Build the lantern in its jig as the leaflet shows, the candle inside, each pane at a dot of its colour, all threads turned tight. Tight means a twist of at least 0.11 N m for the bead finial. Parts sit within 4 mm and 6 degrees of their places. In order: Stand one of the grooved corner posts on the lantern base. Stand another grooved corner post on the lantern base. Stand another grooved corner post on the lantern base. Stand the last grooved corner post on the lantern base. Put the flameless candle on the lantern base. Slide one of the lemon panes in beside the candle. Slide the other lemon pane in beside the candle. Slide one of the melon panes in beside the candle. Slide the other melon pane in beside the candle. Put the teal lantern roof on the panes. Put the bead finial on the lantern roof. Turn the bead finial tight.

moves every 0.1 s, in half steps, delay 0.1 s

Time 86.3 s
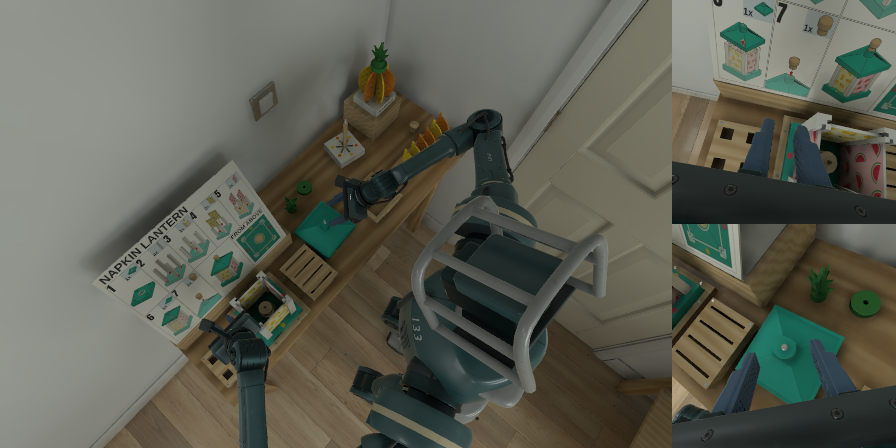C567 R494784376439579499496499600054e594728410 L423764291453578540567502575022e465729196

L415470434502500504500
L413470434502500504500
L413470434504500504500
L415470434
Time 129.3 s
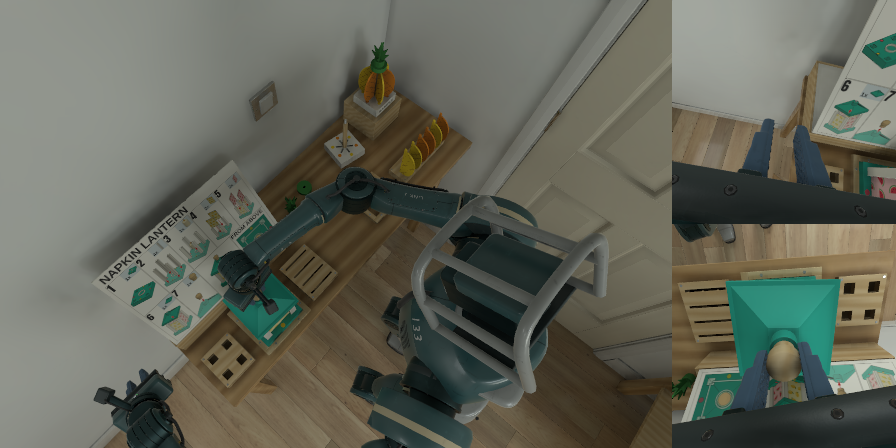C567 R447757310501600500437501422030e507707355 L384750260450575543567502574022e469720187

R500500500500610500500
R500500500500610500500
R500500500500610500500
R500500500500610500500
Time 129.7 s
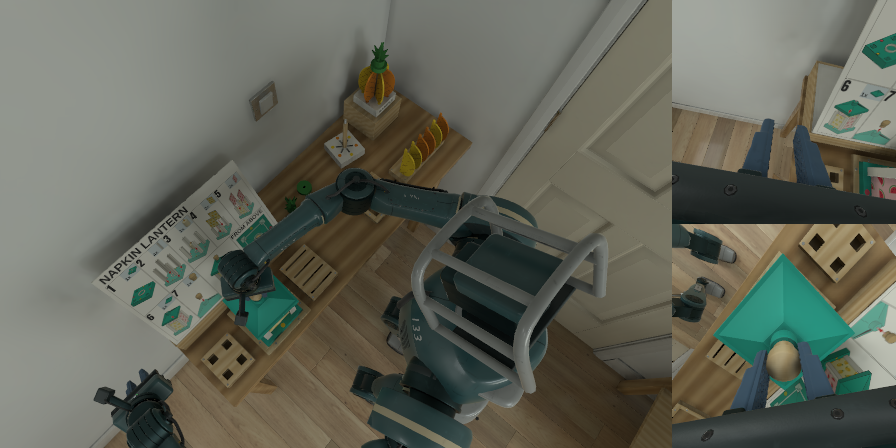C567 R447757310500600500401501489030e507708355 L384750260450575543567502574022e469720187

R500500500500610500500
R500500500500610500500
R500500500500610500500
R500500500500610500500
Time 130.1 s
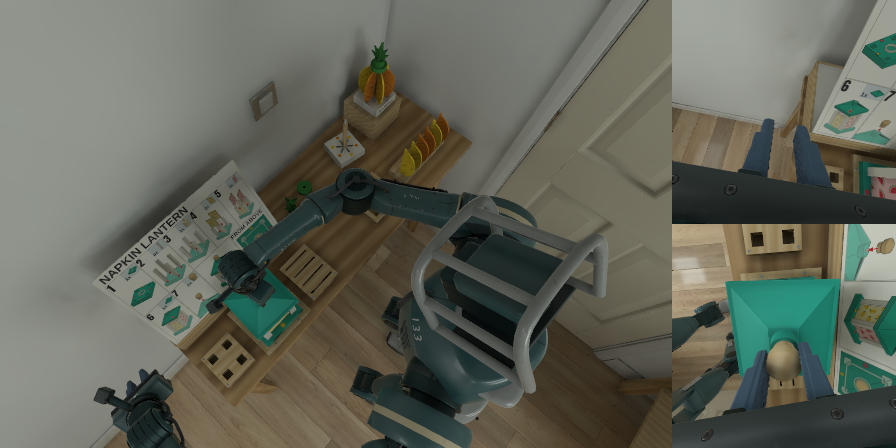C567 R447757310501600501423500564030e507708355 L384750260450575543567502574022e469720187

R500500500500610500500
R500500500500610500500
R500500500500608500500
R500500500500610500500e498508498
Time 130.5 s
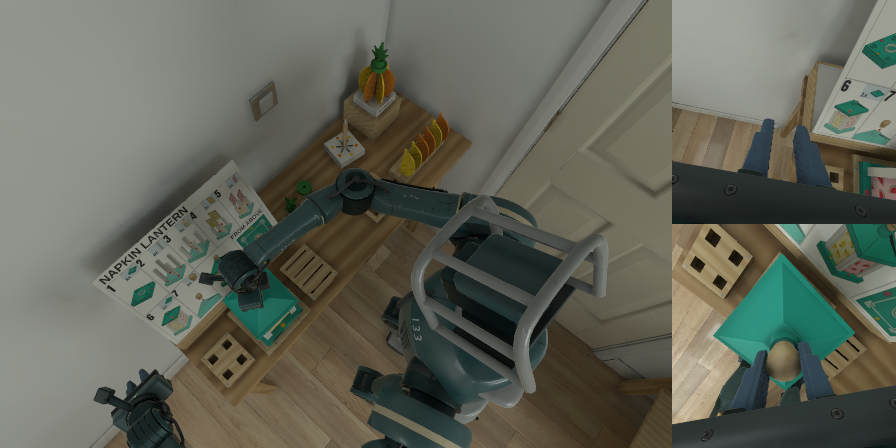C567 R447757310501600501490500600030e507708355 L384750260450575543567502574022e469720187

R500500500500610500500
R500498500500610500500
R500498500500610500500
R500500500500610500500
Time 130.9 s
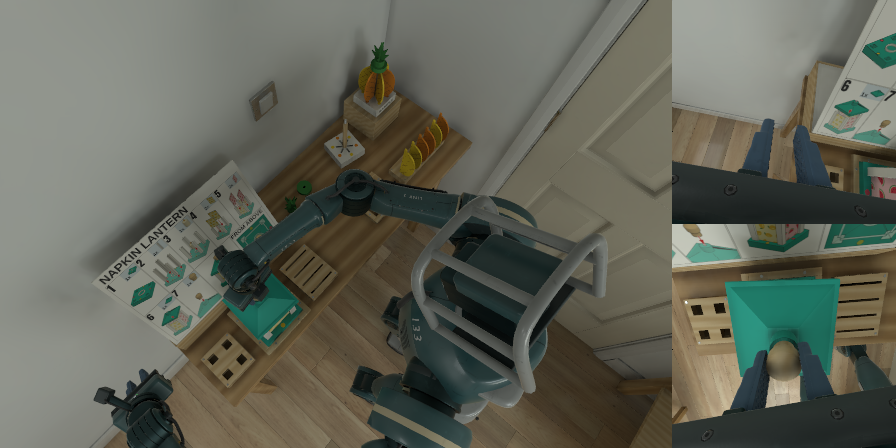C567 R447757310501600501564499577030e507709355 L384750260450575543567502574022e469720187

R500500500500610500500
R500500500500610500500
R498500500500612500500
R500500500500612500500
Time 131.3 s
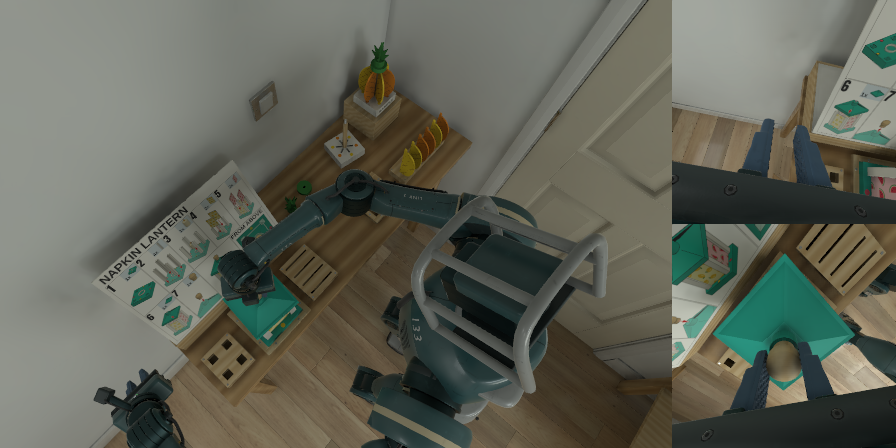C567 R447757310501600501600499510031e507709355 L384750260450575543567502574022e469720187

R500500500500588500500
R500500500500546500500
hold
hold
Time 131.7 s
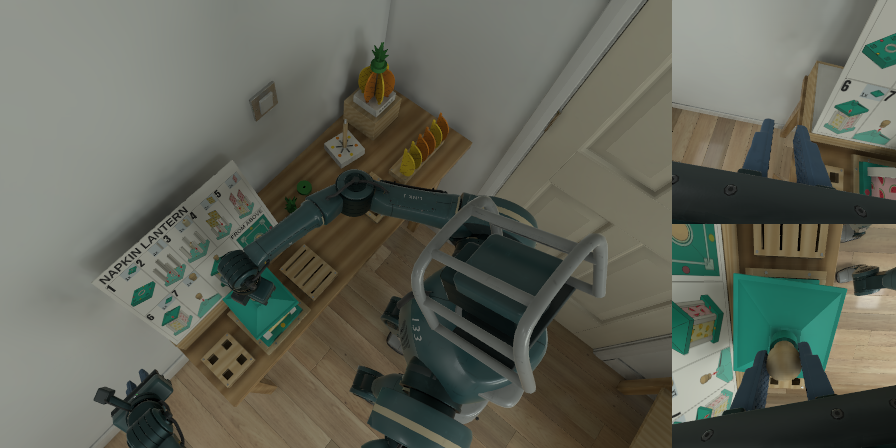C567 R447757310500600501588500453030e507709355 L384750260450575543567502574022e469720187

R500500500500492500500
R500500500500486500500
R500500500500488500500
R500500500500494500526
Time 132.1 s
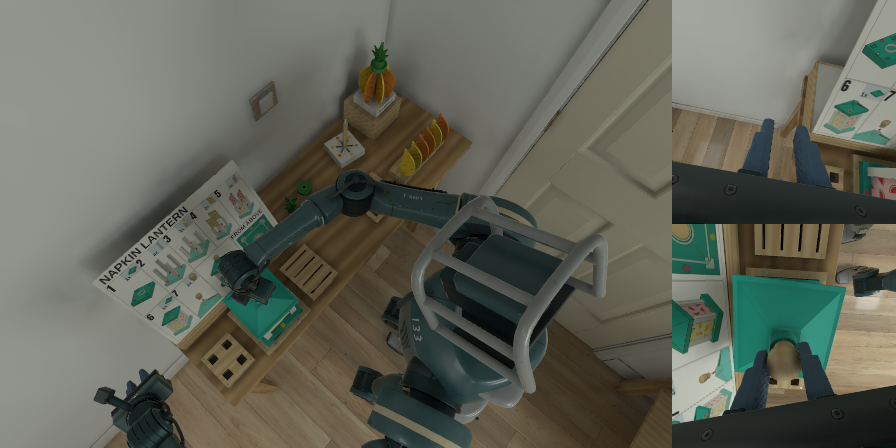C567 R447757310501600501590500457030e507709355 L384750260450575543567502574022e469720187

hold
hold
hold
hold
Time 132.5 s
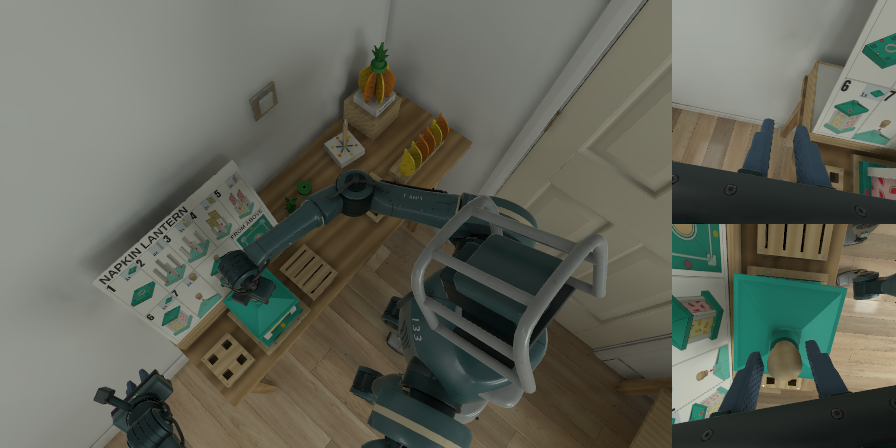C567 R447757310501600501591500459050e507709355 L384750260450575543567502574022e469720187

hold
R500496500
R500474500
R504452502
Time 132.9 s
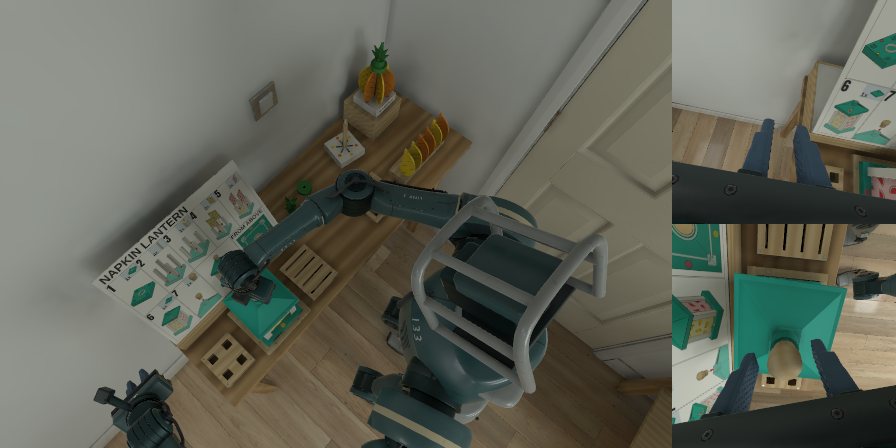C567 R447757310501600501591500459056e507709355 L384750260450575543567502574022e469720187

R521440513500494500500
R545442526500486500500
R568460543500480500500
R584482552500476500500e541486594
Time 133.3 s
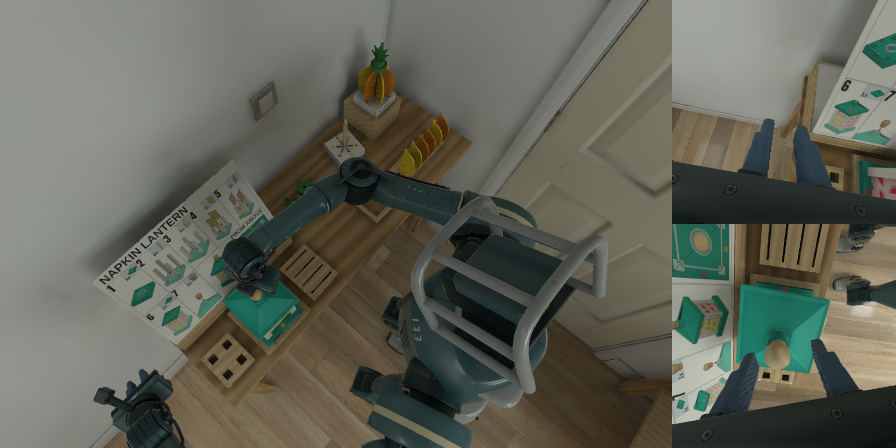C567 R453745314500600500594500465056e508704359 L384750260450575543567502574022e469720187

R576496546500478498500e542478580
R556500533500484498500e535472556
R529500517500490498500
R512500507
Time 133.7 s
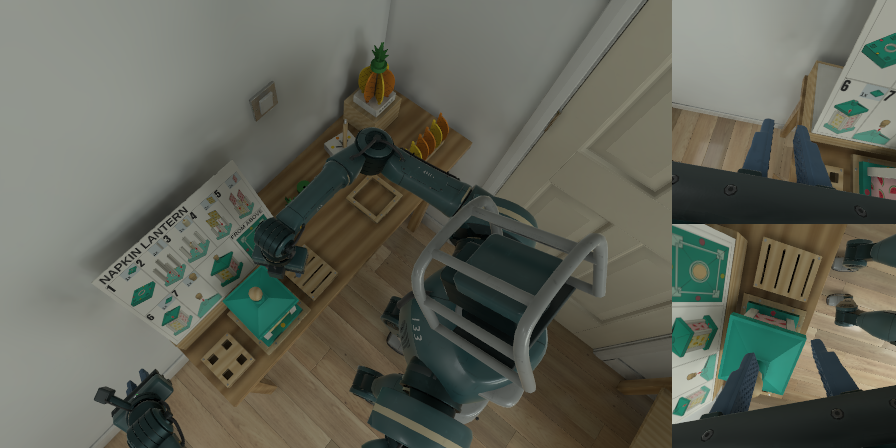C567 R467744322500600500598500478056e516700376 L384750260450575543567502574022e469720187

hold
hold
hold
hold
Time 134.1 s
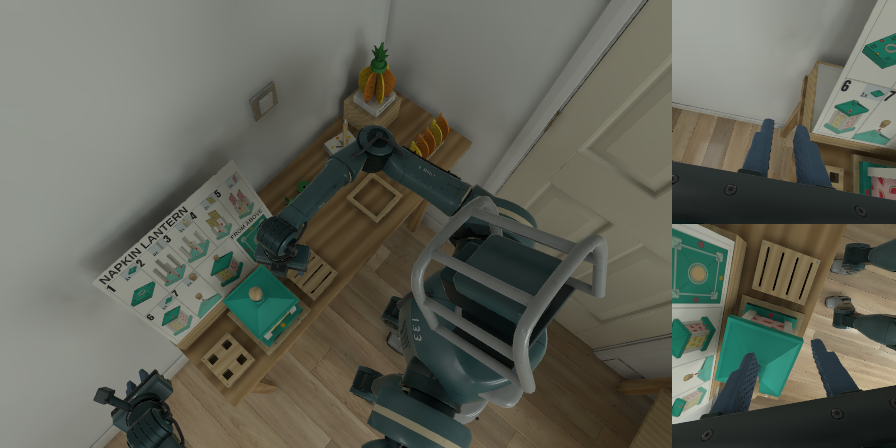C567 R468743322500600500598500479056e517699377 L384750260450575543567502574022e469720187

hold
hold
hold
hold
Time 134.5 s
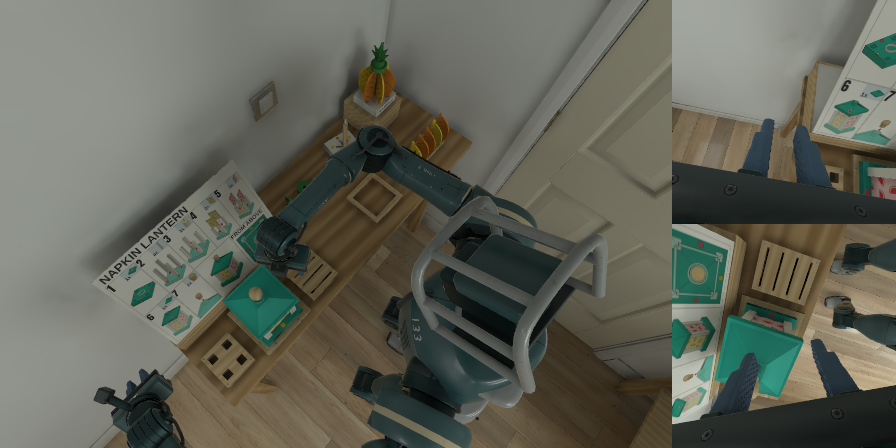C567 R468744322500600500598500479056e517699377 L384750260450575543567502574022e469720187

done
